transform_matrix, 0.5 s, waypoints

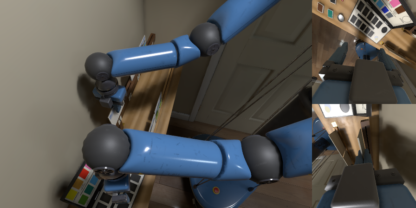R 646 -78 195, -4 -6 -100, 94 -35 -1, 7. L 610 189 252, 0 0 -100, 0 -100 0, 94. Base. Camera 547 301 758, -8 -56 -82, -99 10 3
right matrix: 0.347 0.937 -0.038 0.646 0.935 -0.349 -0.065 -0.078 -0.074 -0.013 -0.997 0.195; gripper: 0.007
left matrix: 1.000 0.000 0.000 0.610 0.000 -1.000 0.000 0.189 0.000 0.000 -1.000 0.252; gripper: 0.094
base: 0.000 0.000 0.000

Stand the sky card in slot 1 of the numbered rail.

right matrix: 0.348 0.937 -0.032 0.664 0.935 -0.349 -0.061 -0.086 -0.068 -0.009 -0.998 0.194; gripper: 0.000
left matrix: 1.000 0.000 -0.001 0.610 0.000 -1.000 0.000 0.188 -0.001 0.000 -1.000 0.252
